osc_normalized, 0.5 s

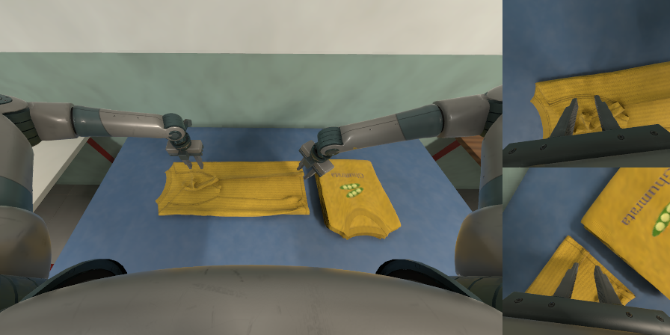R 525 -232 84, 19 3 -98, -84 -52 -18, 39. L 568 259 70, 8 0 -100, 1 -100 1, 41. Base. Head 0 56. Camera 127 0 716, 56 0 -83, 0 -100 0

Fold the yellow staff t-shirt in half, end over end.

[0.096, 0.015, -0.017, -0.046, 0.050, 0.330, 0.34, 0.029, 0.002, -0.183, -0.001, 0.086, -0.001, 0.36, 0.000, 0.000, 0.000, 0.000, 0.000]
